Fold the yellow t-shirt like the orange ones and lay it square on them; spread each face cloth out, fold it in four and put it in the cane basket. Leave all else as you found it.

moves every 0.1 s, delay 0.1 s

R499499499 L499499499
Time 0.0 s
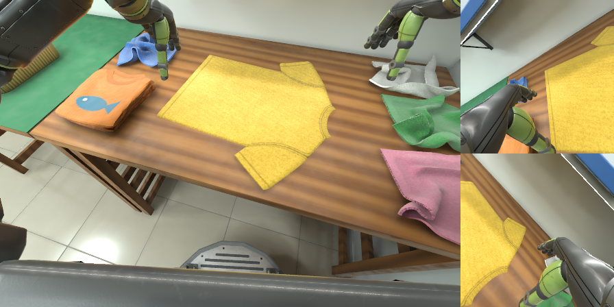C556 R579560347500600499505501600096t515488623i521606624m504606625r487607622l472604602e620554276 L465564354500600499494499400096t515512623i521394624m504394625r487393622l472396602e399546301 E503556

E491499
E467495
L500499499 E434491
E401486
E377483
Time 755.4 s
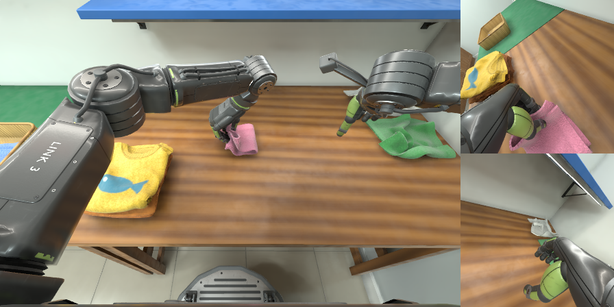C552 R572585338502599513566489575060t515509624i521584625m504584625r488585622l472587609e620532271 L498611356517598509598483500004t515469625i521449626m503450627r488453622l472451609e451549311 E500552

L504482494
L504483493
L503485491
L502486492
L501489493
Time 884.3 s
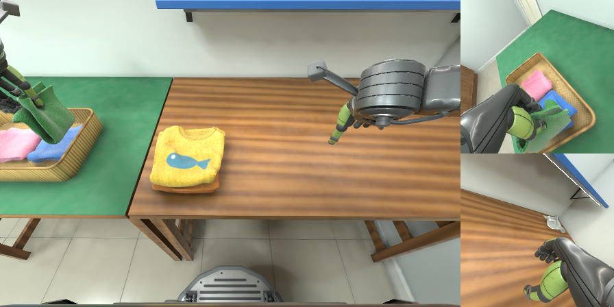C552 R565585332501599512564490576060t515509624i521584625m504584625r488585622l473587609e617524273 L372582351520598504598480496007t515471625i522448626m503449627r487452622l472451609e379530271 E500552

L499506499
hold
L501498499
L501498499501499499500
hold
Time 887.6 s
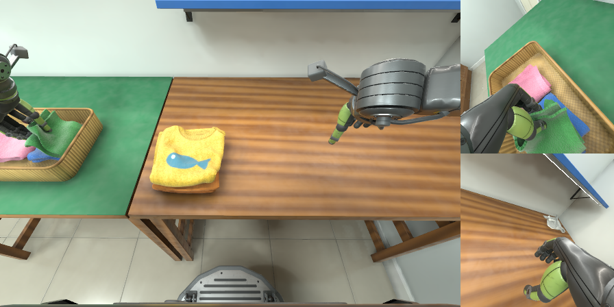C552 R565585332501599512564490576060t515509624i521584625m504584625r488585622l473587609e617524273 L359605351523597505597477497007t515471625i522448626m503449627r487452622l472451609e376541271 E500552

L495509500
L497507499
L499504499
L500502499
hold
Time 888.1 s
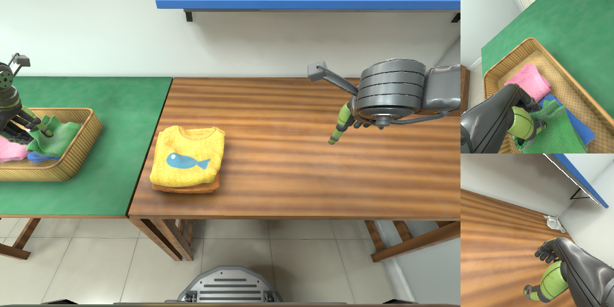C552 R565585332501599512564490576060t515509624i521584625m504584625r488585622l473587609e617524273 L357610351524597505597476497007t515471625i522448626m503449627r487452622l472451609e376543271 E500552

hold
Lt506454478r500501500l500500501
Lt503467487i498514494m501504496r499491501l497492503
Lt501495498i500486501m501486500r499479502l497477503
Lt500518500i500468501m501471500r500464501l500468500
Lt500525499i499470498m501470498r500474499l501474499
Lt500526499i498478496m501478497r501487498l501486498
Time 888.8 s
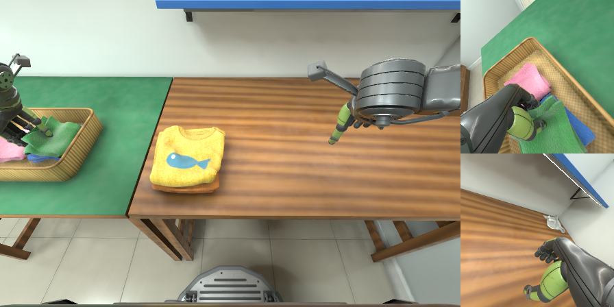C552 R565585332501599512564490576060t515509624i521584625m504584625r488585622l473587609e617524273 L357610351524597505597476497022t515472624i522434628m503434627r486431624l469430612e376543272 E500552

Lt500513498i499492498m500491498r501494498l502492498
Lt500502500i499498500m500498500
Lt500497501i500501501
hold
hold
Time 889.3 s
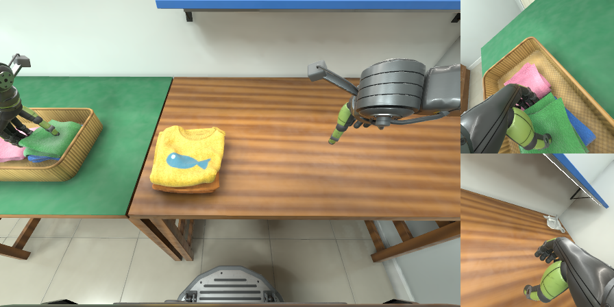C552 R565585332501599512564490576060t515509624i521584625m504584625r488585622l473587609e617524273 L357610351524597505597476497065t515494624i521414625m504414625r488414622l473412609e376543272 E500552

hold
L500498499t500499500
hold
L500499499
hold
hold
hold
L500498499
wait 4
L500499499
hold
hold
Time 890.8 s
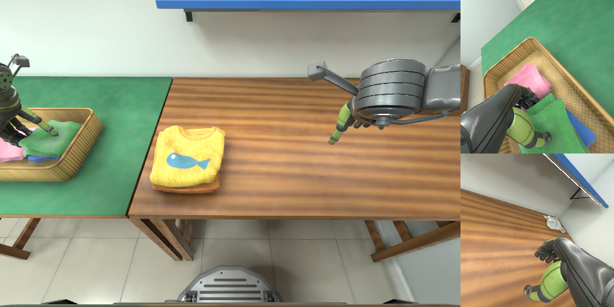C552 R565585332501599512564490576060t515509624i521584625m504584625r488585622l473587609e617524273 L357610351524597505597476497063t515492625i521415625m504414625r488414622l473412609e376543272 E500552

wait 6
L497497500
L493494500500500501500
L492489499500500502500
L493485499500500503500
L495482499500500503500
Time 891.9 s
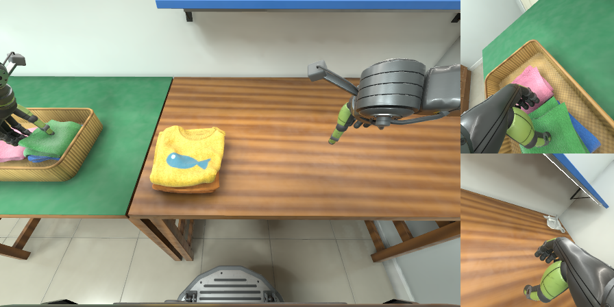C552 R565585332501599512564490576060t515509624i521584625m504584625r488585622l473587609e617524273 L354608351523597505597477497063t515492625i521415625m504414625r488414622l473412609e376543272 E500552

L497480499500500503500
L499480499500500503500e501491499
L501481499500501503500e501490498
L503481499
L503481498500501502500
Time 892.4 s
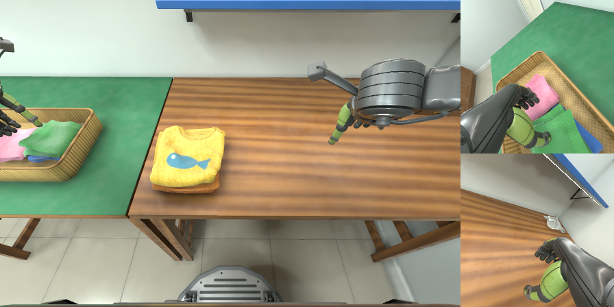C552 R565585332501599512564490576060t515509624i521584625m504584625r488585622l473587609e617524273 L352598351518598504598483496063t515492625i521415625m504414625r488414622l473412609e377539271 E500552

L504481498501501503500
L505481498500502503500
L506480498500502502500
L507481498500502502500
L508483498500503502500
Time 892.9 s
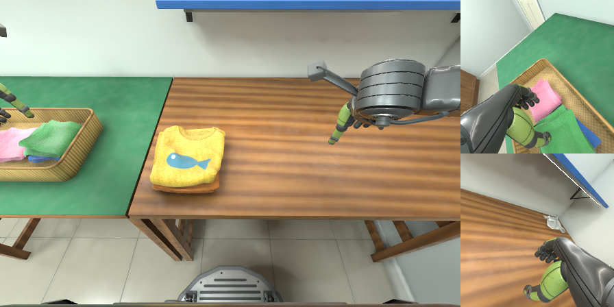C552 R565585332501599512564490576060t515509624i521584625m504584625r488585622l473587609e617524273 L354588350513599504599487493063t515492625i521415625m504414625r488414622l473412609e376536269 E500552

L508485498
L506488498500502501500
L505491498
hold
hold
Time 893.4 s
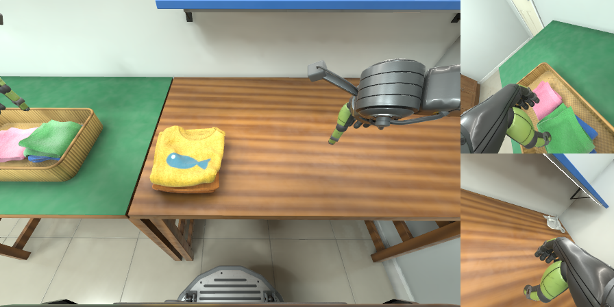C552 R565585332501599512564490576060t515509624i521584625m504584625r488585622l473587609e617524273 L357582350511599504599489490063t515492625i521415625m504414625r488414622l473412609e376534268 E500552

hold
L509497498501504501500
L517494496501508502500
L526492493501512502500e495497488
L532491491501515502500
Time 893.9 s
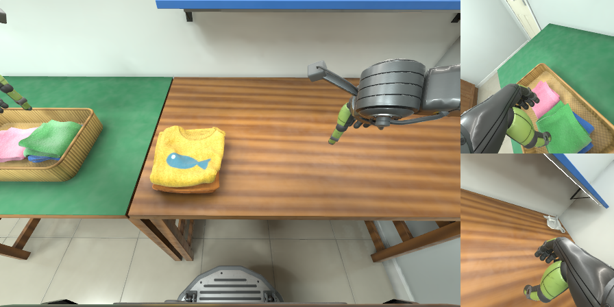C552 R565585332501599512564490576060t515509624i521584625m504584625r488585622l473587609e617524273 L361581349510599504598491484063t515492625i521415625m504414625r488414622l473412609e375534266 E500552

L535490491502516502500
L534491492502516503500
L533493492501517503500
L532494492501517502500
L531495492502517502500
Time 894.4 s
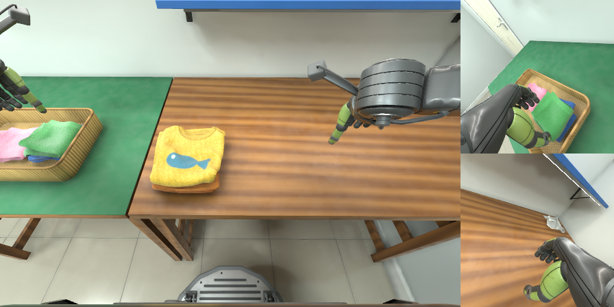C552 R565585332501599512564490576060t515509624i521584625m504584625r488585622l473587609e617524273 L378577345506600504590496456063t515492625i521415625m504414625r488414622l473412609e372535259 E500552

L530495492502517502500
L529497492502516502500
L528499492502516502500e497501492
L527499492502517502500e498501493
L527499492502517502500e497503492
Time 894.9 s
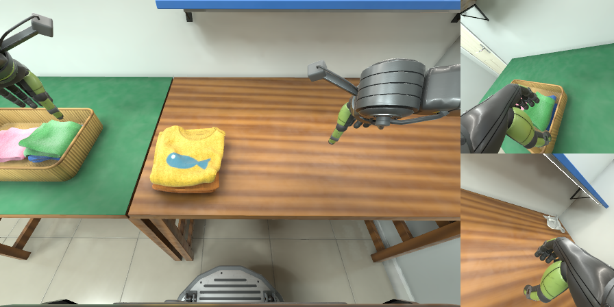C552 R565585332501599512564490576060t515509624i521584625m504584625r488585622l473587609e617524273 L394576342503600506571502430063t515492625i521415625m504414625r488414622l473412609e370537255 E500552

L526500492502516501500e497504493
L525499492503516501500
L524499492503517501500
L524500492503517502500
L523501492503516501500
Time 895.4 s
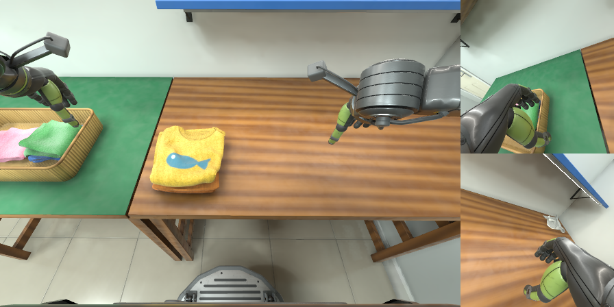C552 R565585332501599512564490576060t515509624i521584625m504584625r488585622l473587609e617524273 L409576337503599511543509410063t515492625i521415625m504414625r488414622l473412609e368539251 E500552

L523501493503516501500
L522501493503517501500
L520502493503517500500
L518503493503515500500
L515502494503513500500
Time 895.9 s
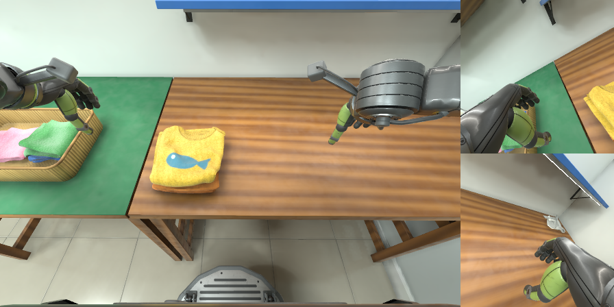C552 R565585332501599512564490576060t515509624i521584625m504584625r488585622l473587609e617524273 L419577334504599515516514402063t515492625i521415625m504414625r488414622l473412609e367542248 E500552

L511501495502509500500
L508501497501506500500
L504500498501504500500
L501500499
hold
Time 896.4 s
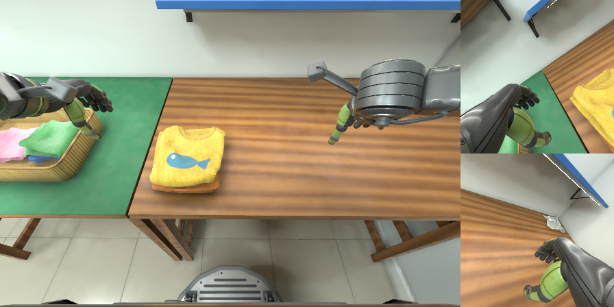C552 R565585332501599512564490576060t515509624i521584625m504584625r488585622l473587609e617524273 L425578332506598518500518402063t515492625i521415625m504414625r488414622l473412609e367544246 E500552

hold
hold
hold
B501497500
B504487500
B507473501
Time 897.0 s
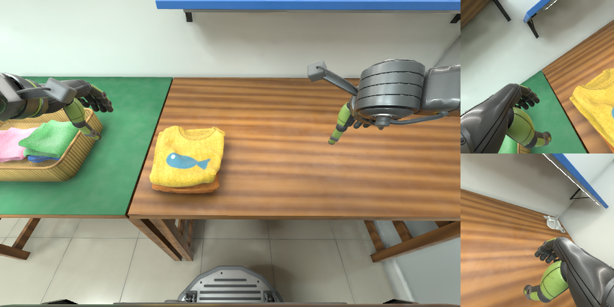C552 R566585332501599512564490576060t515509624i521584625m504584625r488585622l473587609e617524273 L425579333507598518500518402063t515492625i521415625m504414625r488414622l473412609e367544246 E500552

B511459501
B514449500
B515444500
B515443501
B515446501
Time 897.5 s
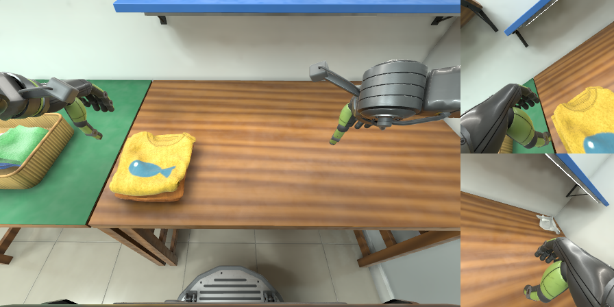C552 R566585332500599512564490576060t515509624i521584625m504584625r488585622l473587609e614525271 L425578332506598518500518402063t515492625i521415625m504414625r488414622l473412609e363544246 E500552

B513454501
B510464501
B506477500
B503491500
hold
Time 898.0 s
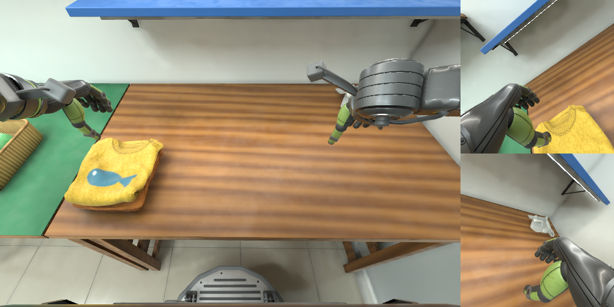C552 R565585331500599512564490576060t515509624i521584625m504584625r488585622l473587609e614524273 L424578332506598517500518402063t515492625i521415625m504414625r488414622l473412609e364544245 E500552

hold
hold
L504498500
hold
hold
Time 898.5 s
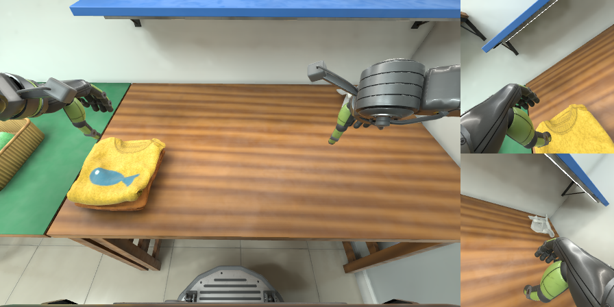C552 R565585332501599512564490576060t515509624i521584625m504584625r488585622l473587609e617524273 L425578332507598518500518402063t515492625i521415625m504414625r488414622l473412609e367544246 E500552

hold
hold
R502504504t500506500i500494500m500494500r500494500l500494500
R506509511501501499500t500504500i500498500m500499500
R510515517502501498500t501518498i500491499m500496499r500494500l500494500
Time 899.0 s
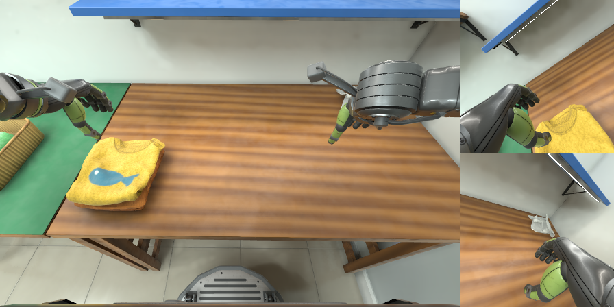C552 R566586333501599512564490576055t515511624i521581625m504581625r488582622l473583609e617525274 L425578332507598518500518402063t515492625i521415625m504414625r488414622l473412609e367544246 E500552

R512518522502501498500t500504500i500495500m500495500r500495500l500495500
R513518524502501499500t500503500m500495500r500495500l500495500
R513517524502501499500t500500501i500496501m500496501r500495500l500496500
R514516524502502499500m500495500
R515514525501502499500t501513498i500493499m500496499
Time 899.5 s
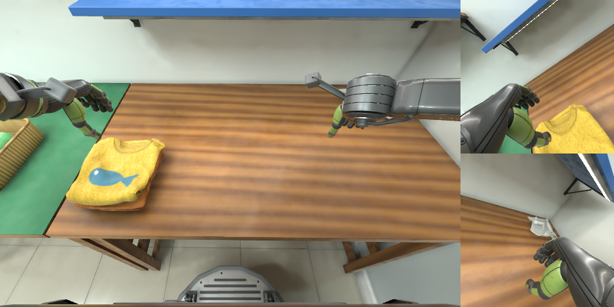C552 R573596346504599515565486574040t515520624i521574626m504576625r488574622l473576609e616529278 L425578332507598518500518402063t515492625i521415625m504414625r488414622l473412609e367544246 E500552

R516512525t500501500i500499500m500497500e500514506
R517511525501502500500
R518510525
R518508526500502500500
R519508526500502500500
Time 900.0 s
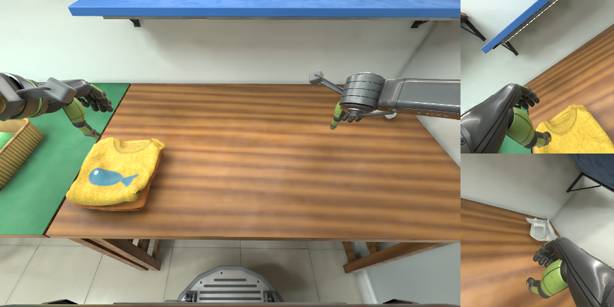C552 R582603360505599516568485572035t515522624i521572626m504572625r488573622l473575609e615535281 L425578332507598518500518402063t515492625i521415625m504414625r488414622l473412609e367544246 E500552

R519508526500502501500
R520507526500502501500
R520505526
R520504525500501500500
R520503525
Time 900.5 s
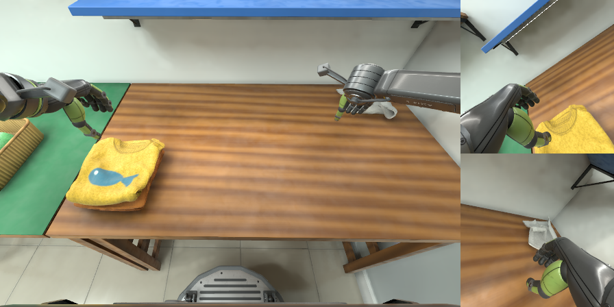C552 R592607374505599514570487570035t515522624i521572626m504572625r488573622l473575609e611538286 L425578332507598518500518402063t515492625i521415625m504414625r488414622l473412609e367544246 E500552

R519502526
R519501527
R520502526500500501500
R520502526
R518500523
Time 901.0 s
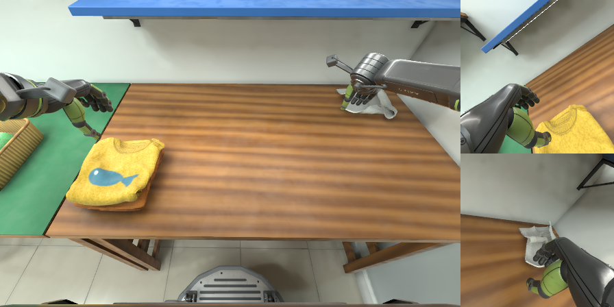C552 R603609389504599513570488570035t515522624i521572626m504572625r488573622l473575609e605542293 L425578332507598518500518402063t515492625i521415625m504414625r488414622l473412609e367544246 E500552

R515499520
R512499515
R508499511
R504499505
R502499501500500500500
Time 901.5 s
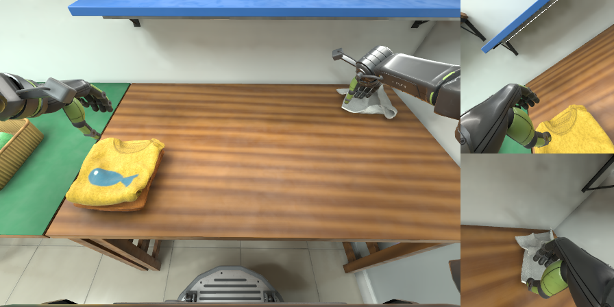C552 R610610398504599513570488570035t515522624i521572626m504572625r488573622l473575609e598547299 L425578332507598518500518402063t515492625i521415625m504414625r488414622l473412609e367544245 E500552

R500499499
hold
hold
R500502498500501501500
R499505497499502501500
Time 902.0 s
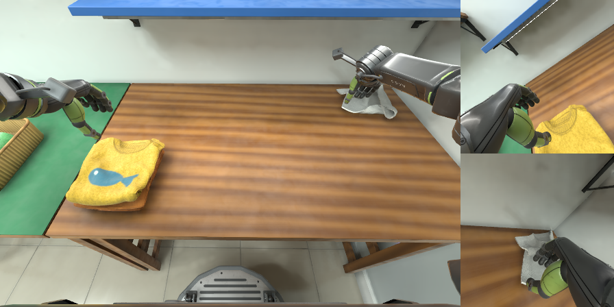C552 R610610398504599513570488570035t515522624i521572626m504572625r488573622l473575609e597548299 L425578332507598518500518402063t515492625i521415625m504414625r488414622l473412609e367544245 E500552

R499506496499503502500
R499505497499502502500
R499505497498502502500
R499505497498502501500
hold
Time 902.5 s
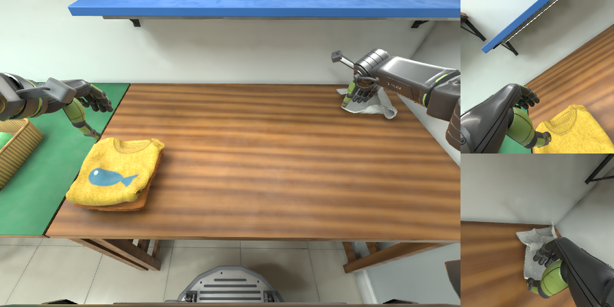C552 R609614397501599510574493567035t515522624i521572626m504572625r488573622l473575609e596550300 L425578332507598518500518402063t515492625i521415625m504414625r488414622l473412609e367544246 E500552

hold
R500499499
hold
hold
hold
R501499499
hold
R501499499
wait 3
R500503499
R500507499
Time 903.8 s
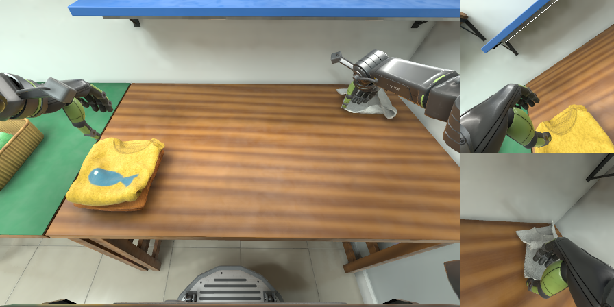C552 R609614397501600510574493567035t515522624i521572626m504572625r488573622l473575609e596550300 L425578332507598518500518402063t515492625i521415625m504414625r488414622l473412609e367544245 E500552

R500509500
R501509500
R500509500
R500509500
R500506500
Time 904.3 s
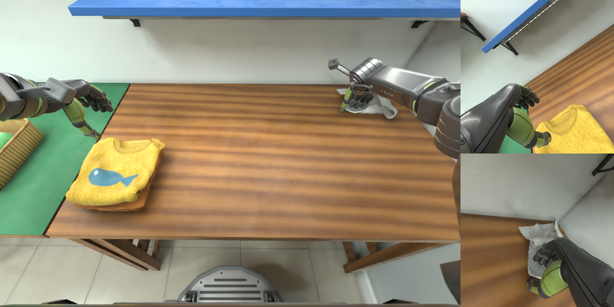C552 R609619397501599510574493567036t514521624i521572626m504572625r488573622l473575609e594553301 L425578332507598518500518402063t515492625i521415625m504414625r488414622l473412609e367544246 E500552

Rm500501500
hold
R500505499
hold
hold
R500504499
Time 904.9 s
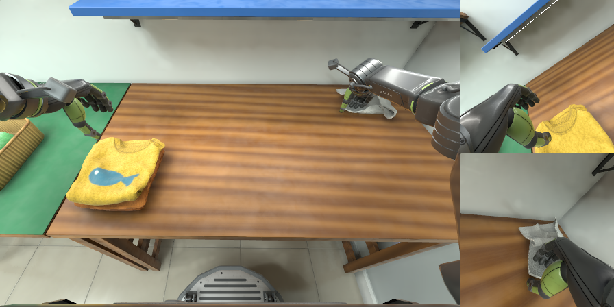C552 R609619398501599510574493567035t514522624i521572626m504573625r488573622l473575609e594553302 L425578332507598518500518402063t515492625i521415625m504414625r488414622l473412609e367544246 E500552

Rt502499501
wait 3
R501504499t501505500i500494499m500496500r500495500l500495500
R501504500i500494500m500495500
R502503501r500495500l500495500
R503503501t501506500i500496500m500495500r500495500l500495500
R503503501t500506500i500494500m500496500r500495500l500495500
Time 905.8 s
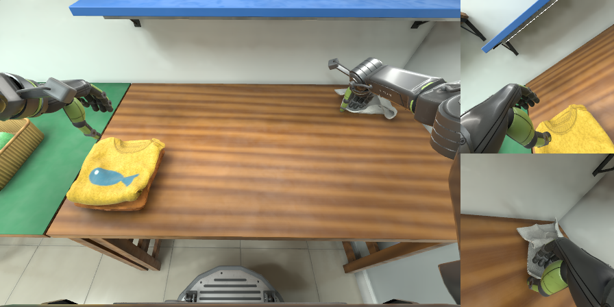C552 R609619398501600510574493567027t515525625i521566626m504568625r488568622l473570609e594554302 L425578332507598518500518402063t515492625i521415625m504414625r488414622l473412609e367544246 E500552

R503503501t500506500m500496501r500495500l500495500
R503504500t500506499i500495500m500496500r500495500l500495500
R503504500t500507499i500494499m500495500r500495500l500495500
R503503500i500494500m500495500r500495500l500495500
R503503500t500504500i500495500r500495500l500495500
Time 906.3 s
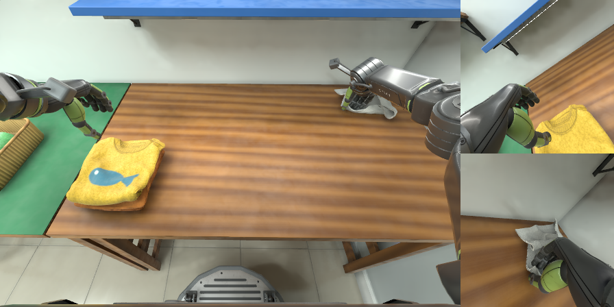C552 R611619399501599510574492567012t515533624i521559625m504561625r488560622l473562609e593554302 L425578332507598518500518402063t515492625i521415625m504414625r488414622l473412609e367544246 E500552

R502503500t500504500i500495500m500496501r500495500l500495500
Rt500504500i500494500m500496501r500495500l500495500
R500504499t500504500i500494500m500496501r500494500l500495500
Rt500505500i500493498m500495500r500494500l500495500
R500504498t500507499i500494498m499500500r500494499l500495500
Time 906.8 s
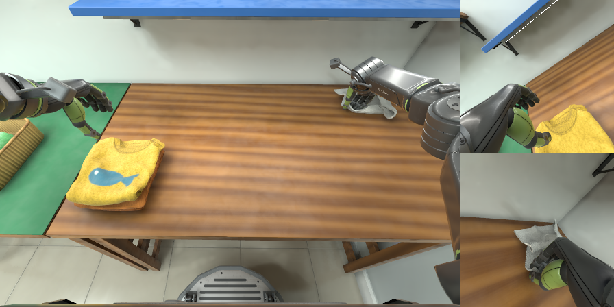C552 R611619400501599510574492567002t515535625i521551626m504554625r488551622l472553609e592555303 L425578332507598518500518402063t515492625i521415625m504414625r488414622l473412609e367544246 E500552

Rt501510497i499493498m500498499l500496500
Rt503527489i498485494m500494497
Rt505540479i497477489m501489495
Rt506543476i498474487m501488495r500499500
hold
Ri497475487
Rm501488494
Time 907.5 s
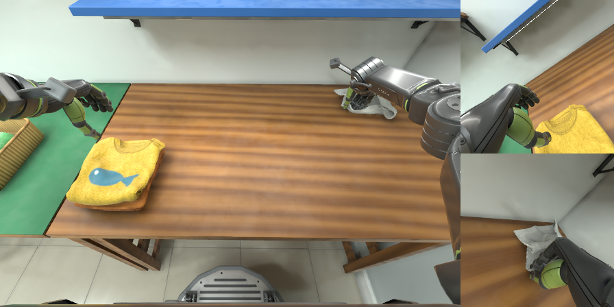C552 R611619399501599510574492567000t515537625i521550626m504554625r487548622l472549609e592555303 L425578332507598518500518402063t515492625i521415625m504414625r488414622l473412609e367544246 E500552

R497501496
R494498493
R491494490
R488490487501499500500
R485489486
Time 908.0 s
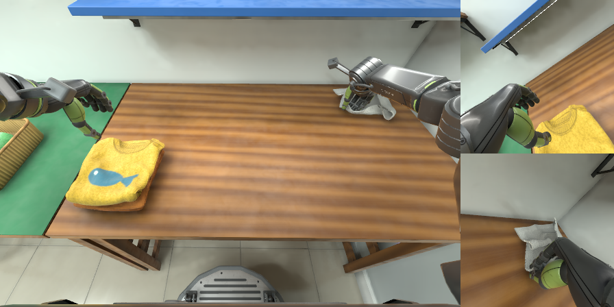C552 R608618396501599510574492567000t515537625i522550626m505554625r488547622l472549609e595552301 L425578332507598518500518402063t515492625i521415625m504414625r488414622l473412609e367544245 E500552

R485492486500499500500
R484494487500498500500
R483495487500498500500
R483495487500498500500
R482495488500497500500
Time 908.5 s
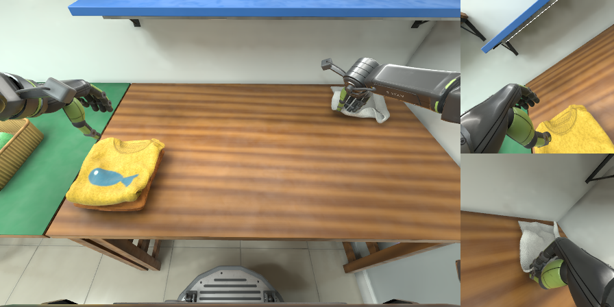C552 R599615390501599511572491569000t515537625i522550626m505554625r488547622l472549609e602546296 L425578332507598518500518402063t515492625i521415625m504414625r488414622l473412609e367544246 E500552

R482496488
R482497488501498500500
R481497488501497500500
R481496488500497500500
R482496488500498500500
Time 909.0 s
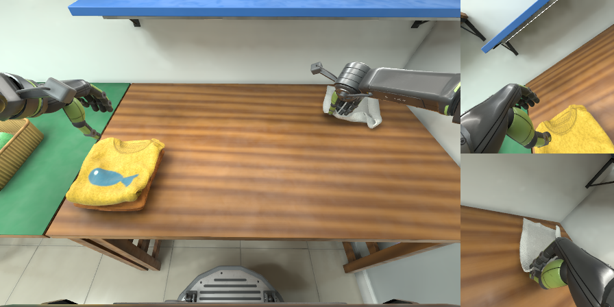C552 R589613384501599512568490572000t515537625i522550626m505554625r488547622l472549609e604543294 L425578332507598518500518402063t515492625i521415625m504414625r488414622l473412609e367544246 E500552

R482497488500498500500
R482498488500498500500
R482497488500498500500
R482497488499498500500
R482497488499498500500
